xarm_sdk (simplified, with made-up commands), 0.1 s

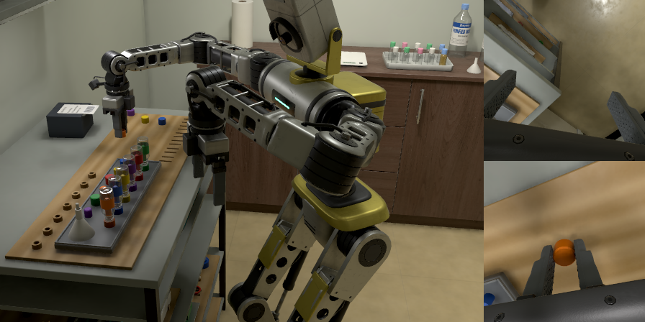R 415 -447 930, 0 0 -100, -60 -80 0, 24. L 362 179 1060, 0 0 -100, 0 100 0, 110. Base. Camera 687 1117 1607, -35 -82 -45, -92 38 1
right.set_servo_cartesian([414.6, -446.8, 930.2, 179.8, -0.2, -36.9])
right.set_gripper_position(188)
left.set_servo_cartesian([362.1, 179.3, 1060.1, 180.0, 0.0, -180.0])
left.set_gripper_position(850)
base.move(0.0, 0.0, 0.0)

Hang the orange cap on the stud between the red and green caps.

right.set_servo_cartesian([434.3, -395.1, 935.2, 179.8, -0.2, -31.9])
right.set_gripper_position(160)
left.set_servo_cartesian([362.1, 179.3, 1060.5, 180.0, 0.0, -180.0])
